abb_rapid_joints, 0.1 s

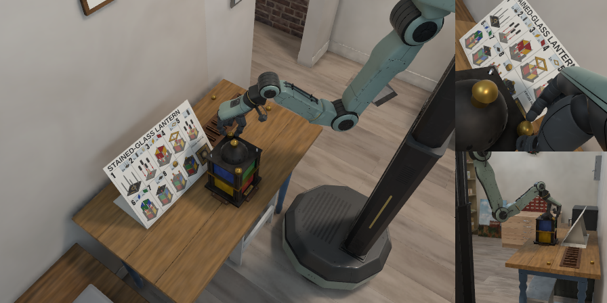R joints -41 12 116 -7 -91 10, 492 350 221, 0 0 -100, 87 48 0, 14, tips 19 33 149, 21 78 151, 9 53 84, -13 50 75. Torso joints 748. Base. Camera -16 1113 1285, 34 -51 -79, -82 -57 1
MoveAbsJ [-41.1,12.1,115.6,-7.3,-91.2,9.6], vmax, fine, tool0;
g_MoveTo 14.2;
Set_thumb [19.3,32.5,148.6];
Set_index [21.0,78.4,150.5];
Set_middle [8.6,53.2,84.0];
Set_ring [-13.4,49.7,74.7];
Set_torso [747.5];
Set_base [0.0,0.0,0.0];

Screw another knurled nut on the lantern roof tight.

MoveAbsJ [-41.1,12.1,115.6,-7.3,-91.3,9.6], vmax, fine, tool0;
g_MoveTo 11.9;
Set_thumb [7.6,35.1,148.6];
Set_index [32.3,75.7,150.6];
Set_middle [8.6,53.1,84.1];
Set_ring [-13.4,49.7,74.5];
